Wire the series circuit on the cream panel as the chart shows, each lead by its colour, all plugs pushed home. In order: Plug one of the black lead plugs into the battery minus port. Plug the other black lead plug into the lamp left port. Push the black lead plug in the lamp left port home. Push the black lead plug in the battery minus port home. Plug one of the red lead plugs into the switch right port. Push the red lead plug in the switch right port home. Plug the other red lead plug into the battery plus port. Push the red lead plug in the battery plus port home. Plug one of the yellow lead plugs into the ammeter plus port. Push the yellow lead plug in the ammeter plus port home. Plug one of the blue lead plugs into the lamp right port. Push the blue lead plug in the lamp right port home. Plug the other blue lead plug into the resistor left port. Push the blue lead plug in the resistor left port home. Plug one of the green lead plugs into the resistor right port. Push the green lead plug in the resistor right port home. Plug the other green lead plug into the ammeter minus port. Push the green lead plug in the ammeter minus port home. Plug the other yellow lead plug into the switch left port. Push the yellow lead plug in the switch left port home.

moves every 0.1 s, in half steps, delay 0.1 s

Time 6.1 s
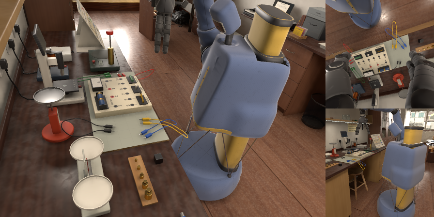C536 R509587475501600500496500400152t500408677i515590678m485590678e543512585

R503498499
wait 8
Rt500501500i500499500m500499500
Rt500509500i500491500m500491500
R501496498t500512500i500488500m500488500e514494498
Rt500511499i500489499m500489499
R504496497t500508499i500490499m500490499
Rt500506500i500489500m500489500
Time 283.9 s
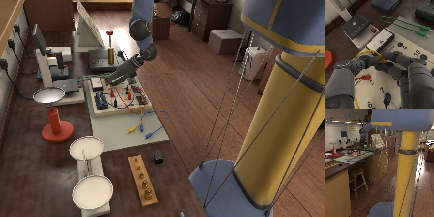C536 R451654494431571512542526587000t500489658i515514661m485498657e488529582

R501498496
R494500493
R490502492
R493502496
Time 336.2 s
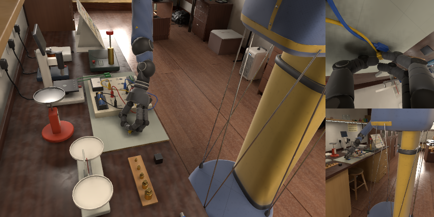C536 R483668427481580443572473437000t500487658i515514661m485505657e482534565

R501482498m500498500
R502472499t500508495i500489495
R502468501t500509495i500488494m500498500e496478507
R502466499i500487494
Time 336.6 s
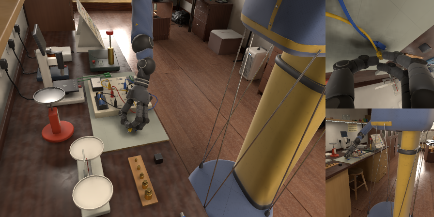C536 R482664427480580443572473437000t500487659i515514661m485503657e482531566

R503472497t500510494m500498499
R501484498i500486493m500498499
Rt500510494m500498499
Rt500511493i500485492m500498499
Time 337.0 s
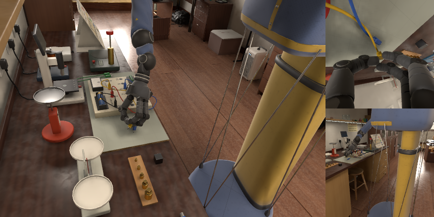C536 R482660427480580443572473437000t500487659i515514662m485502656e481529567

R504498499m500498499
Ri500484492
Rm500498499
Rt500512493m500497499
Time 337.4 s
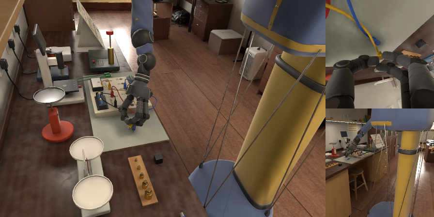C536 R483660427480580443572473437000t500487659i515514662m485501656e481529567

hold
Rt500513492i500483491
Ri500482490m500497498
R523496500500480500500t500514492m500496498
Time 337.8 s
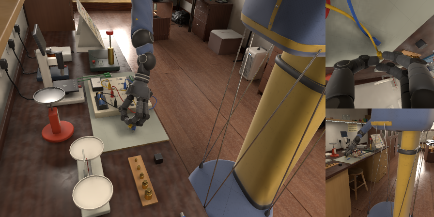C536 R483660427480580443572473437000t500488659i515514662m485501657e481529567

R548494501500454500500
R564496505501430502500t500515490i500481489m500495497e497484505
R569498508501416502500e489476491
R566506515500410500500e485480475
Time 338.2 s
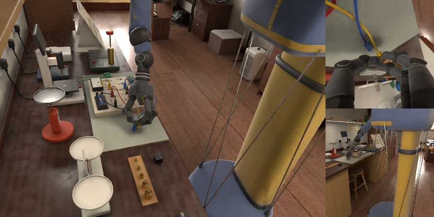C536 R495660428506580440593474474000t500488660i515515662m485500657e480525567

R560510521502410499500e480482458
R553518525502420499500
R546520525501432498500e480492441
R534526518501456498500e494518462
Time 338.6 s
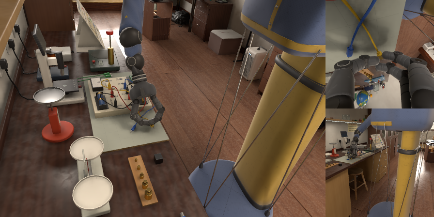C536 R507664433537580453592473527000t500488660i515515662m485500657e476522558

R517528508502478499500t500513492i500482491e503530482
R505520505t500505497i500492497m500498499e504522491
Rt500499500i500501500m500501500e498502494
R500480500501504502500t500498500i500502500m500502500
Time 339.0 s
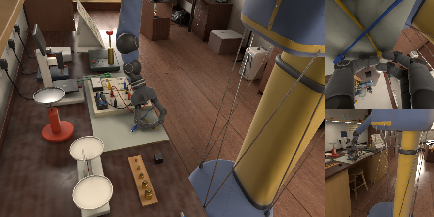C536 R509668435542580457589473536000t500488660i515514662m485501657e477526555

R499456498502510501500t500497500i500504500m500503500
R481444499503528503500t500494500i500506500m500509501
R458452499504550505500t500493499i500505499m500514502
R442468501501566504500t500495499i500501498m500513502e533508580
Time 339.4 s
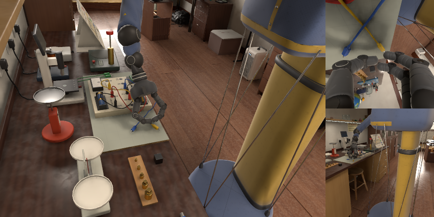C536 R504659435531582451595474517010t500482660i515520662m485509658e479523565

R434476500499572502500t500498499
R433482498494566502500i500498499m500504501
R439488498492554502500
R460492499492532502500
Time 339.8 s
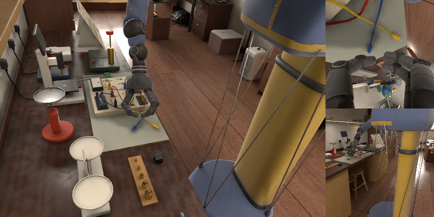C536 R490656434505581441593475474015t500480659i515519660m485517660e486527578

R485494498
R499498498
hold
hold
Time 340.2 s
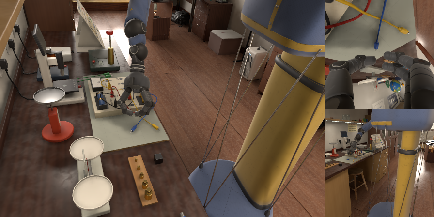C536 R487655435501580440592475469015t500480659i515518660m485517660e487528580

hold
R501518498502526499500e509524502
R501538496502548499500e518552499
R505550495501556502500e524568497
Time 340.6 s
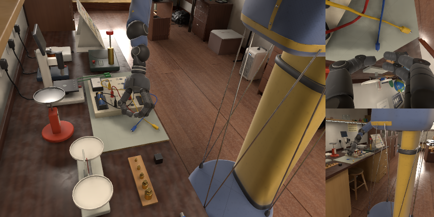C536 R487659434492580441585475454015t500480659i515518660m485518660e489533580

R500548494499550502500e526568495
R500540492499532502500
R497528490t500505500i500495500m500496501
R500514492t500506500
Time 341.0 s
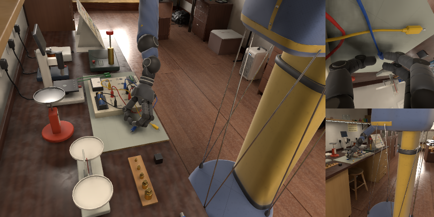C536 R486668433478580444573476436013t500481659i515517660m485517660e492543578

Ri500495500m500495500
Rt500504500i500495500m500494500
Rt500499500i500499500m500494500
Rm500495499
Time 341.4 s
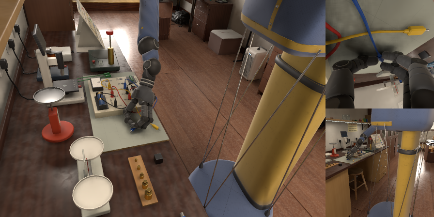C536 R486668433477580444573476436004t500485659i515514661m485510661e492544577

Rt500503497i500496498m500498498
Rt500510494i500491496m500494496
R500498500t500516491i500486493m500491494
R500492500t500515491i500484492m500491494
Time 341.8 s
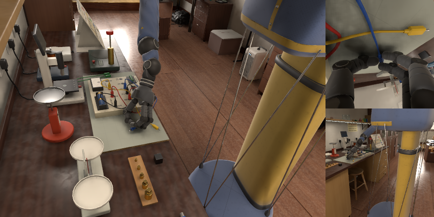C536 R486668433477580444573476436000t500488657i515515661m485504657e492544577

R501482498i500483490m500493496
R501472498t500512492i500483491m500495498
R503464497t500509495i500486493m500498500
R504458499t500506497i500489495m500501501
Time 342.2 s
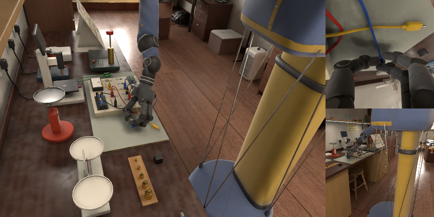C536 R486664432477580444573476436000t500489658i515514661m485501656e492542579

R502456499t500505497m500502501
R501468498e493478506
hold
hold
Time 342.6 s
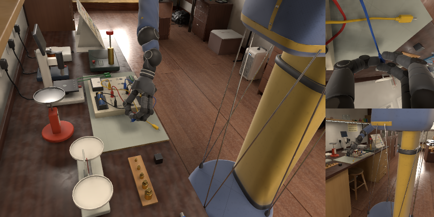C536 R486658432477580444573476436000t500489658i515514661m485503657e490538580

Rt500507496i500488494m500499499
R504502499502500499500t500510494i500486493m500497498
R504518499508498498500t500508495i500487494m500498499
R502538499513496496500t500505497i500490495m500500501
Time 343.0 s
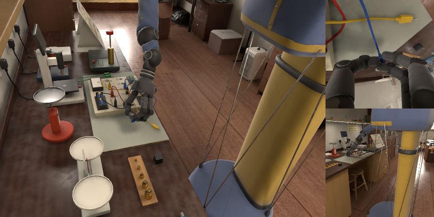C536 R486660432478581446573477436000t500489658i515514661m485502656e490538578

R501548498515494496500t500506496i500489494
R501544498515494496500t500504498i500492496
R502526499512498497500t500501499i500497499m500500499
Rt500499500i500501500
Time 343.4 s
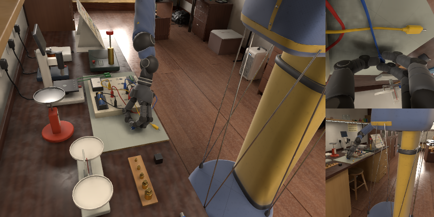C536 R486669433482586453574481436000t500489658i515514661m485503657e487540571

Rt500498500i500502500m500502500
Rt500497500i500504500m500504500
Rt500496500i500504500m500505500
Rt500494500i500504500m500511502
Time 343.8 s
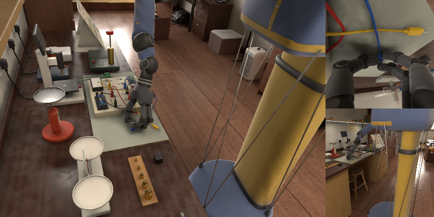C536 R486668433482587454574481436004t500485658i515517661m485506657e487540570

Ri500501499m500511502
Rm500509502
R502498499m500505502
R502498499498500501500
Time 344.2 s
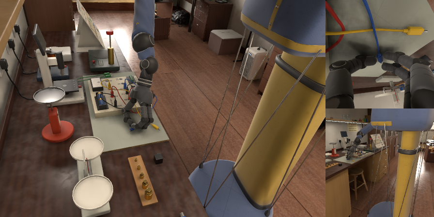C536 R486668433482587454574481436014t500481658i515518660m485517659e487540570

R501490496487502504500e514504527
R500480494477506506500
R501482496481506505500
R501490498490502503500
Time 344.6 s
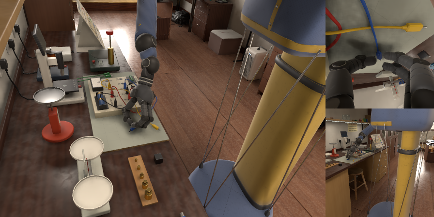C536 R486666432478581445573476436015t500481658i515518660m485518660e491542576

hold
R501500498
R502502499500502500500
R502510499500514500500
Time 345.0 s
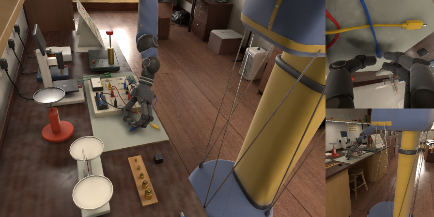C536 R486666432478580444573475436015t500481658i515518660m485518660e491542577

R502516499498524501500t500505500i500495500m500496500
R502514499498520501500t500506500m500495500
Ri500495500m500495500
Rt500504500i500495500m500495500
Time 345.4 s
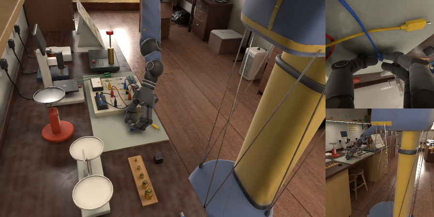C536 R486669432472580446565475428006t500486658i515515660m485514660e493547577

Rt500503500i500494500m500495500
Rt500498500i500499500m500495500
Rt500502498i500497498m500498499
Rt500508494i500492495m500495496
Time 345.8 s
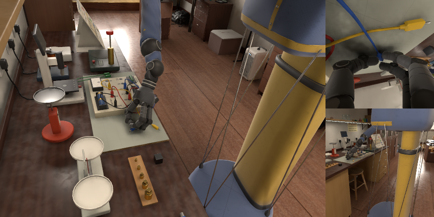C536 R486669432472580447564474428003t500486659i515515660m485508660e493547577

Rt500515491i500486493m500490493
Rt500515491i500484493m500490494
R502498499i500483492
R501492498i500483492m500495498
